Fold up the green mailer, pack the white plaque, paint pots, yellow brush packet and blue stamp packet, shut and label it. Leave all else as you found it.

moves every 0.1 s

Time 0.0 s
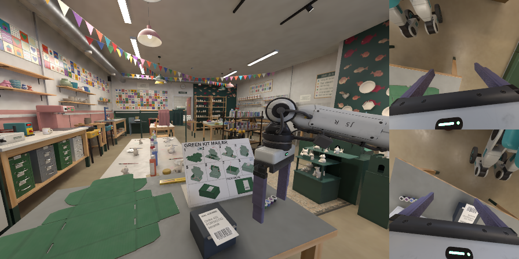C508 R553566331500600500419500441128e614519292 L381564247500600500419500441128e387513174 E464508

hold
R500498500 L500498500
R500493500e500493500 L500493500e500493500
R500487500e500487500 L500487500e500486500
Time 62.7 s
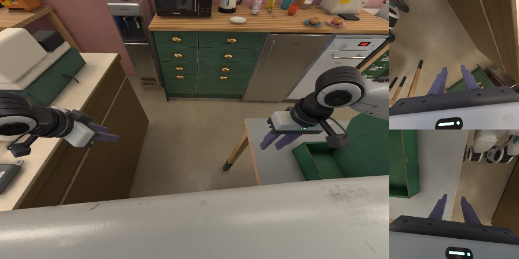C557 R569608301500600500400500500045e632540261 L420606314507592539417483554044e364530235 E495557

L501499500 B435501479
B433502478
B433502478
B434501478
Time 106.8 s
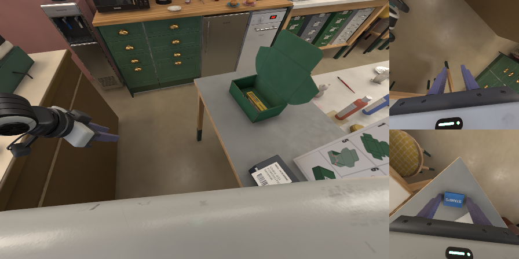C557 R698635219500600500449500414079e631537202 L420606314507592539417483554044e364530235 E495557

hold
R500500500500500500460
R500500500500500500460
R499500500500500500460
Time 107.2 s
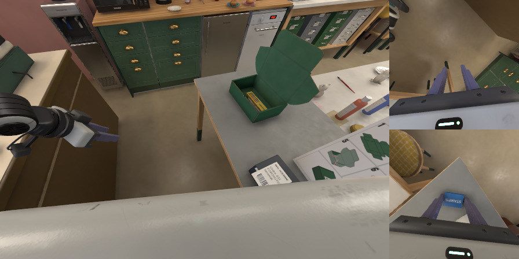C557 R698635219500600500449500414065e631537202 L420606314507592539417483554044e364530235 E495557

R499500500500500500460
R500500500500500500490
R500500500500500500490
R500500500500500500490
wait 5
R500493501
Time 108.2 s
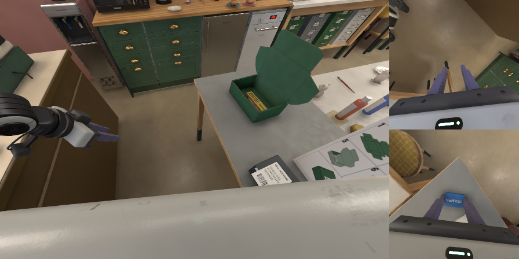C557 R697635219500600500449500414058e631537202 L420606314507592539417483554044e364530235 E495557

R500483502500501500500
R497470509500504500500
R494462519500507500500
R489470531500509500500
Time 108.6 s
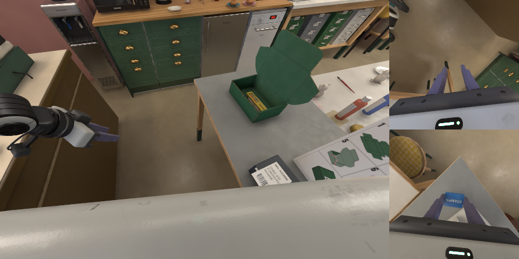C557 R696622225501600500442500418058e630529200 L420606314507592539417483554044e364530235 E495557

R485484543500511501500
R483492550500510501500
R483494551500509500500
R483494551501509500500
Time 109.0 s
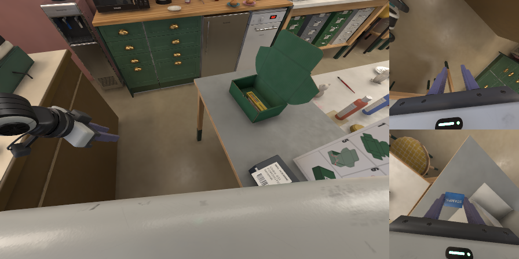C557 R689618246500600500431500428058e632523204 L420606314507592539417483554044e364530235 E495557

R482494551501509500500
R483494551500509500500
R483494551500509501500
R483494551501509501500
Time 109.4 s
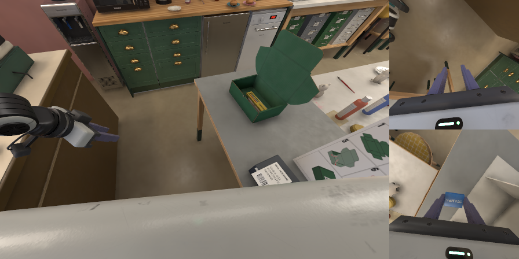C557 R681615268500600500422500438058e635523213 L420606314507592539417483554044e364530235 E495557

R483494551501509500500
R483494551500509500500
R483494551500509500500
R483494551500509500500
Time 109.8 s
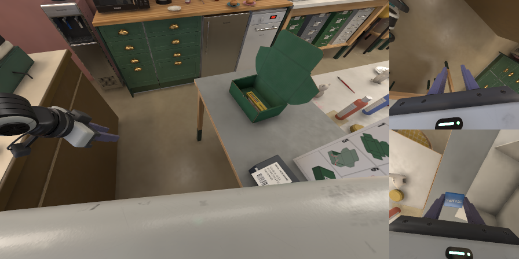C557 R675613288500600500415500448058e637526226 L420606314507592539417483554044e364530235 E495557

R483494551500509499500
R483494551501509499500
R482494551501509500500
R480494549500510500500
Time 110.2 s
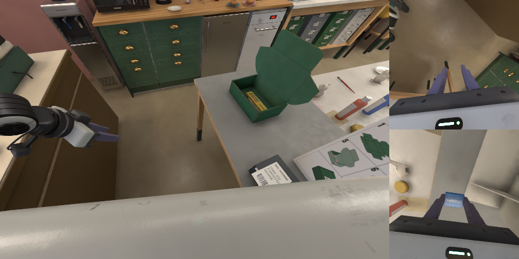C557 R666610313499600500408500462058e637531242 L420606314507592539417483554044e364530235 E495557

R475494546500510500500
R468494541501508499500
R460495534501504499500
R454497524
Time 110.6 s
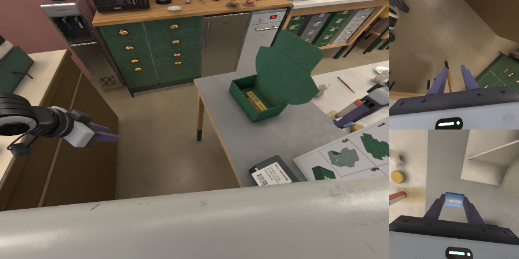C557 R650608329501600500404501471058e635536255 L420606314507592539417483554044e364530235 E495557

R450498516500499501500
R447499509500498501500
R446499505500498501500
R446499503500498501500
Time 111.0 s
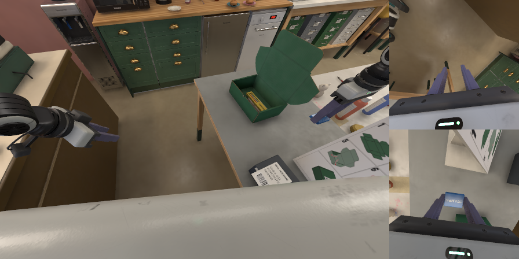C557 R631607333501600501405501469058e634537258 L420606314507592539417483554044e364530235 E495557

R446499503e497500510
R446500506500498501500
R448500512500498501500
R455501523
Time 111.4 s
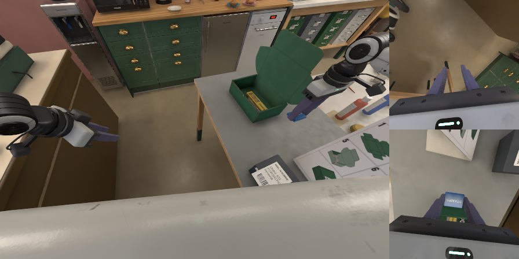C557 R605607337500600501406500467058e631538265 L420606314507592539417483554044e364530235 E495557

R463502535
R473503544500499500500
R481504550
R486504552501500500500
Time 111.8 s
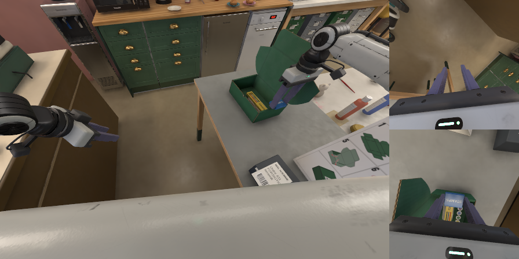C557 R594608357499600499406499466058e619542283 L420606314507592539417483554044e364530235 E495557

R488505552
R490508545e458498536
R493512535
R498513520
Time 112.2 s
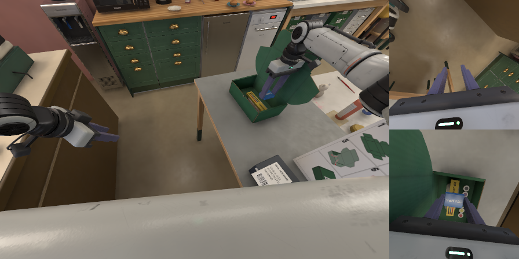C557 R590612373499600499406499466058e600542299 L420606314507592539417483554044e364530235 E495557

R501513506
R502509500
R501503500
hold
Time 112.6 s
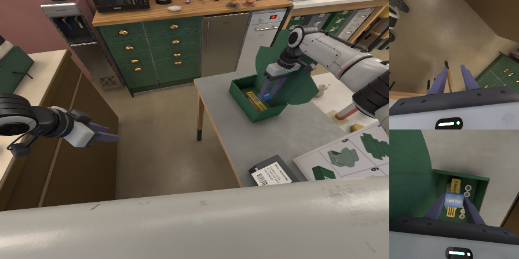C557 R590615374500600501406500466058e599544300 L420606314507592539417483554044e364530235 E495557

hold
R500517500
R500533500
R500533500
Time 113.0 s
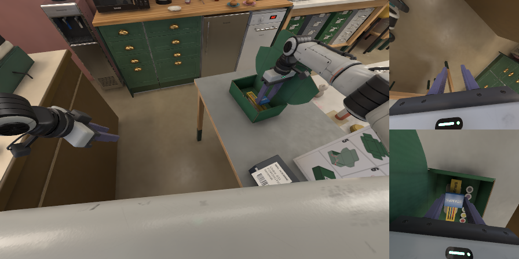C557 R590622374500600500406500466058e597547300 L420606314507592539417483554044e364530235 E495557

R500522500500500500510
R500512500
hold
hold
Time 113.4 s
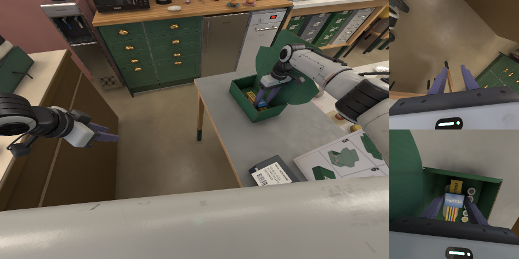C557 R590629374500600500406500466068e595550300 L420606314507592539417483554044e364530235 E495557

hold
hold
R500492500
R500481500
R498466499
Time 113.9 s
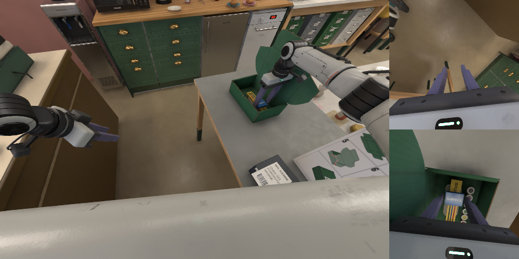C557 R590626374500600500406500466068e596548300 L420606314507592539417483554044e364530235 E495557

R494456497
R483458489e516482494
R471468479
R464481473500498500500
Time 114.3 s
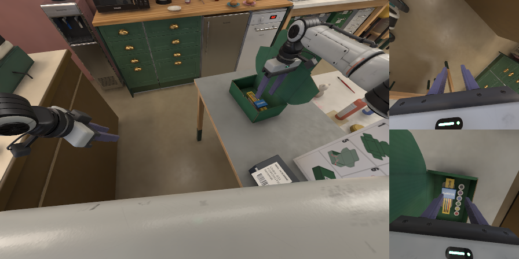C557 R582608370500600501406500466068e603541297 L420606314507592539417483554044e364530235 E495557

R460490471502496501500
R459495470505492502500
R458495469508487503500
R457494468509485503500e517500485
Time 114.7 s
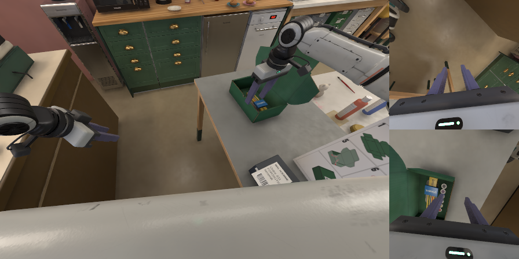C557 R565604357498600509411503455068e611542291 L420606314507592539417483554044e364530235 E495557

R455495468509485503500e512499489
R454495468509485504500
R454495466509484504500
R455494467509484503500
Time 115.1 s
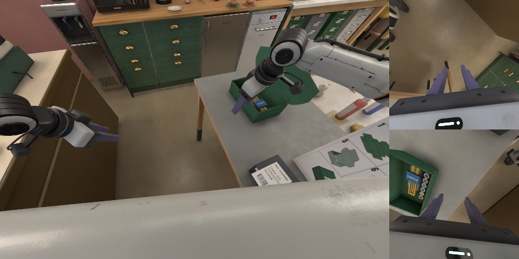C557 R548602345492597521421507439068e615543287 L420606314507592539417483554044e364530235 E495557

R456494468509485503500
R460494471508487503500
R466495475507489503500
R476497482504492502500
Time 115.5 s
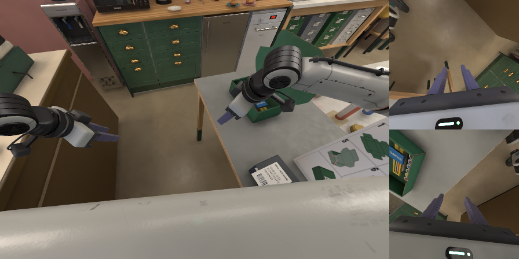C557 R529599330482593533436515424068e613545289 L420606314507592539417483554044e364530235 E495557

R486499489502495501500
R493499495501497501500
hold
hold
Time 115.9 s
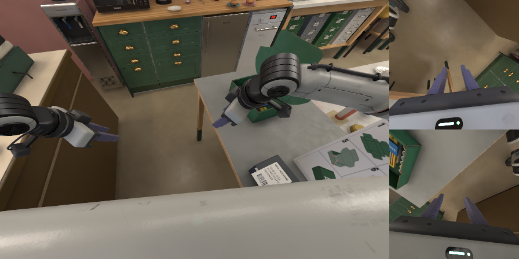C557 R525598327479592534440516422068e612546289 L420606314507592539417483554044e364530235 E495557

hold
hold
B500500501
B504500510
B511500526
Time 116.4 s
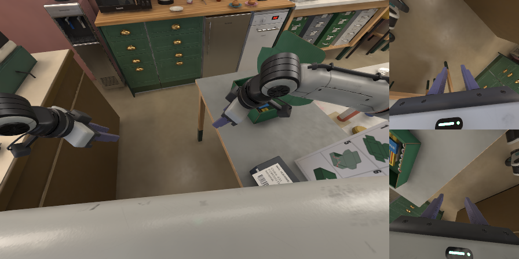C557 R525598327479592534440515421068e613546288 L420606314507592539417483554044e364530236 E495557

R499501501 B519501543
L499501501 B525501555
R498501501 L499501500 B527501561
L499500499 B527501561
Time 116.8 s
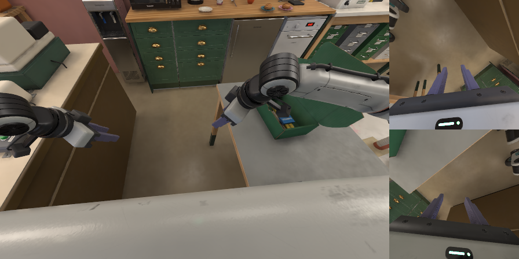C557 R525599327479592534440515421068e612546289 L420606314507592539417483554044e364530235 E495557

B523502555
L500500500 B518501542
R501499499 B511500525
B505500509
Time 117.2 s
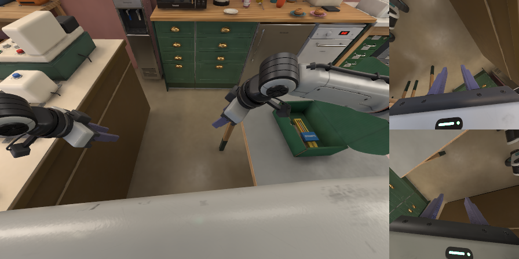C557 R525598327479592534440515421068e612546289 L420606314507592539417483554044e364530235 E495557

R502499499 L502499500 B507500500
B517500498
B529500500
B540500500
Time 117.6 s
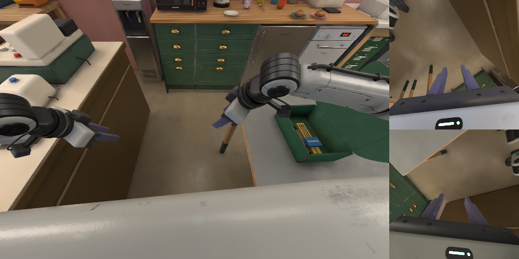C557 R525598327479592534440515422068e612546287 L420606314507592539417483554044e364530233 E495557

B549500500
B556500500
R500501501 B561500500
B564500500
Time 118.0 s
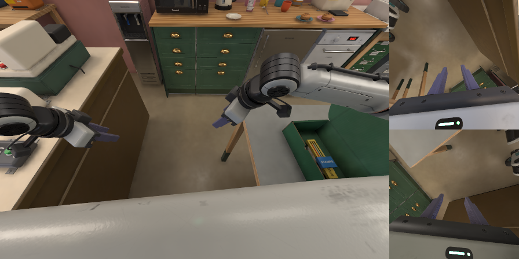C557 R525598327479592534440515421068e612546286 L420606314507592539417483554044e364530232 E495557

B566500500
B567500500
B565500500
B561500500
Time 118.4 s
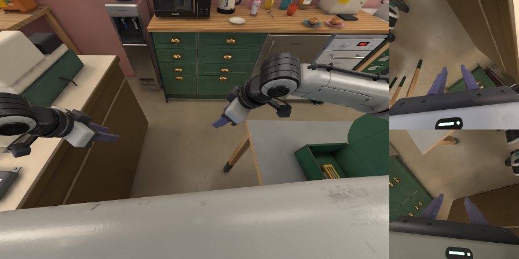C557 R525598327479592534440515421068e612546286 L420606314507592539417483554044e364530231 E495557

B556500500
B550500500
B542500500
B532500500
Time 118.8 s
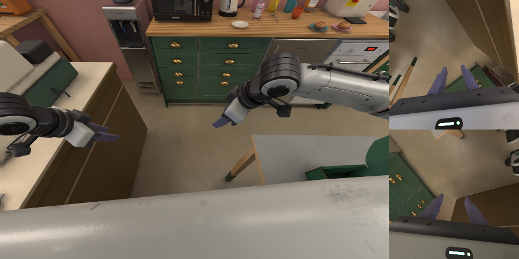C557 R525599327479592534440515421068e612546287 L420606314507592539417483554044e364530233 E495557

B521500500
B510500500
B503500498
B500500494
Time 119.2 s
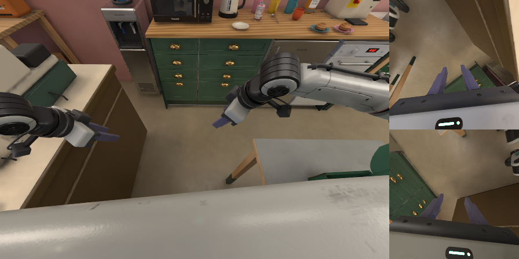C557 R525598327479592534440515421068e612546289 L420606314507592539417483554044e364530235 E495557

B501500487
B503500480
B504500474
L501500501 B505500469
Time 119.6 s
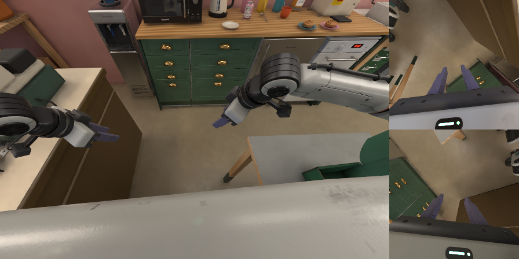C557 R525598327479592534440515421068e611546290 L420606314507592539417483554044e363530233 E495557

R501500500 B505500463
B506500456
B506500451
B507500446
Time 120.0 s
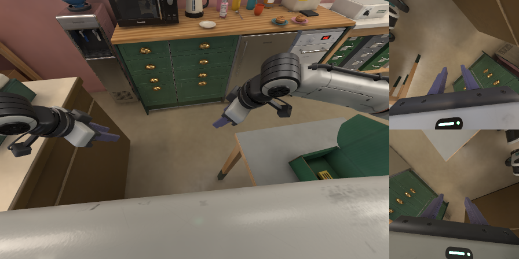C557 R525598327479592534440515421068e612546289 L421606314507592539417483554044e364530236 E495557

B507500441
R501500500500501500500 B508499437
B508499433
L501500501 B509499429
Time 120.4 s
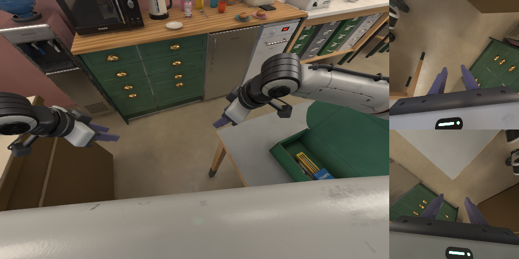C557 R525598327479592534439515422068e610546291 L421606314507592539417483554044e363530231 E495557

B509500425
B509500422
B510499420
B510499418
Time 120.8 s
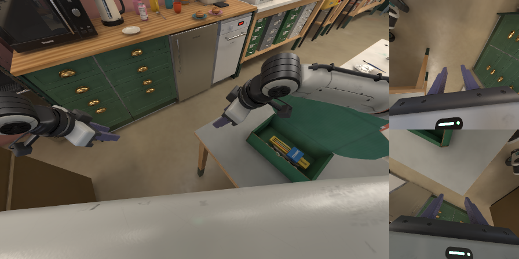C557 R525598327479592534439515422068e610546292 L421606314507592539417483554044e363530231 E495557

B510499417
B510499416
B511499415
B511499415
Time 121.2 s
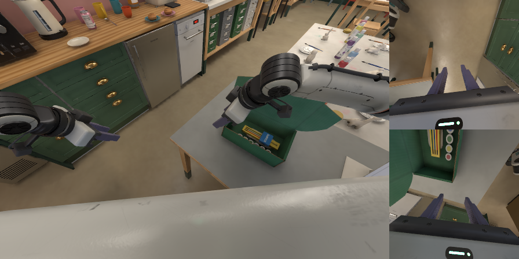C557 R525598327479592534439515422068e610546292 L421606314507592539417483554044e363530231 E495557

B511499416
B510499417
B510500418
B509500420
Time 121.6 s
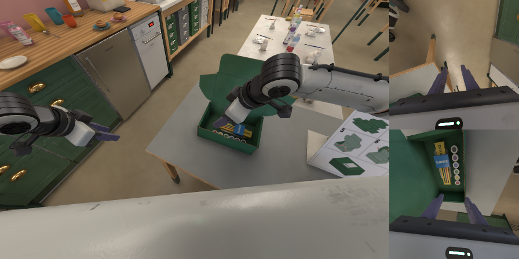C557 R525598327479592534439515422068e610546292 L421606314507592539417483554044e363530231 E495557

B509499423
B509499426
B509499429
B509500432
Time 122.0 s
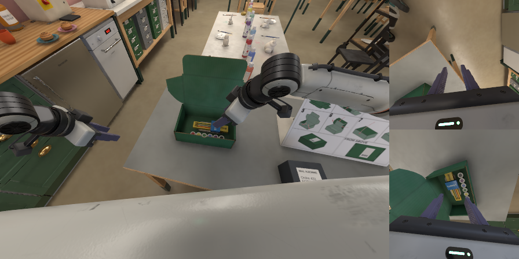C557 R525598327479592534439515422068e610546291 L421606314507592539417483554044e363530232 E495557

B508500436
B507500441
L500500499 B506499446
B506500452
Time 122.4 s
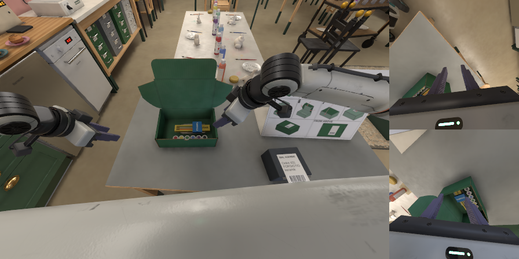C557 R525598327479592534439515422068e612546289 L421606314507592539417483554044e364530236 E495557

B506500457
R499500500 L499500500 B505500462
B504500468
B503500475
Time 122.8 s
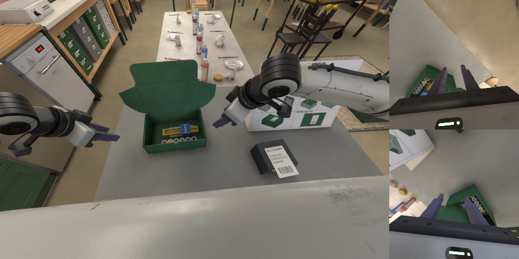C557 R525598327479592534439515422068e611546290 L421606314507592539417483554044e363530234 E495557

R499500500 L499500499 B502500481
B501500487
B501500493
R500500500500499500500
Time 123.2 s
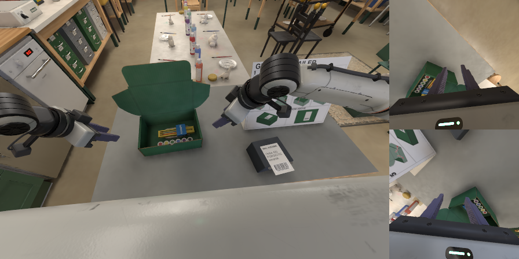C557 R525598327479592534439515422068e612546289 L420606314507592539417483554044e364530235 E495557

R499500500
hold
hold
hold
R501496513504495498500 L496494509503504502500
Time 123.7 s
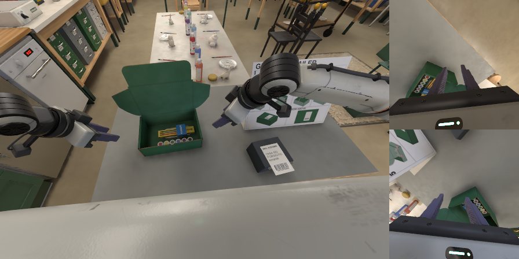C557 R525598327479592534440515421068e612546289 L420606314507592539417483554044e364530235 E495557

R502492526508491497512 L491487519506509505536
R502490535510488496500 L488482527508512507500
R503489538511486495500 L487480531509513508500
R503489539512486495500 L487479532509514509500
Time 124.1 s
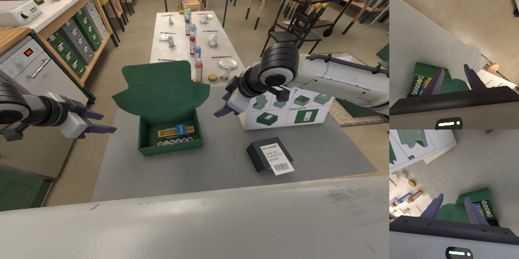C557 R526595339478588541453527416068e612544290 L417600323506588546427472563063e364530236 E495557

R503489539513486495500 L486478532510514509500
R502489537513486495500 L488480530510514508500
R501489535513486495500 L489483530510514508500
R496490537512486495500 L493485535510514509500
